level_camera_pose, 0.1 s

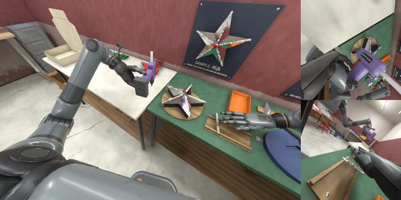R 439 483 229, -29 95 9, -90 -30 31, 19, tips 58 103 74, 33 142 96, 6 136 115, -22 144 97. L -28 288 400, 92 -3 -39, -6 -100 -6, 38, tips 17 -22 124, 27 -86 125, 6 -66 126, -14 -66 120. Base. Camera 1339, 0 75 66, 100 0 0
R610621307471595509410470531019t500500500i500500500m500500500r500500500 L493572350592497461494400494038t500500500i500500500m500500500r500500500 B500500500

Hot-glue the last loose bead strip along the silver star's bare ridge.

R602615311483598505406482530019t501500500 L493572350592497461494400494022t501484496i500508500m500513495
